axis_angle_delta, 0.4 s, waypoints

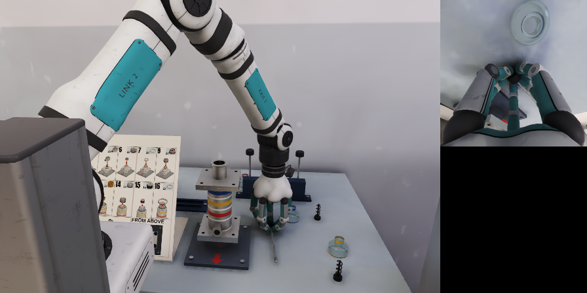R 462 -333 19, 0 0 -100, -100 -6 0, 18, tips 0 -15 147, 18 -6 149, 11 15 147, -11 14 148, -19 -6 148. Base. Camera -326 -287 520, 94 11 -34, 11 -99 -1

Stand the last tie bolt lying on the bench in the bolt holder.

position: 0.0 0.0 0.0; gripper: 0.1; thumb: 0.0 1.6 -1.1; index: -2.7 0.9 -1.8; middle: -1.4 -2.0 -1.5; ring: 1.4 -2.0 -1.6; little: 2.6 0.8 -1.7
